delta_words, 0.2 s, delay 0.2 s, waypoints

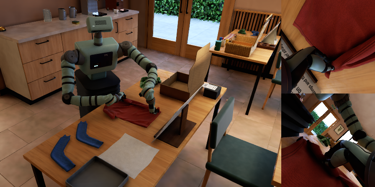R -113 937 1521, 32 82 48, 46 -57 68, 0, tips 12 27 105, 18 40 105, 3 41 107. L 130 942 1381, 44 62 65, 1 -73 68, 0, tips 12 -30 105, 18 -43 106, 3 -42 105. Base. Camera 968, 1 50 87, 100 -2 0

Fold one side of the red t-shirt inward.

R left 2 down 1 near 2 tipaway 0 close 1t505536481i496477486m502485490 L left 2 down 1 near 2 tipaway 1 tipright 1t506462478i497525486m502511493 B500500500
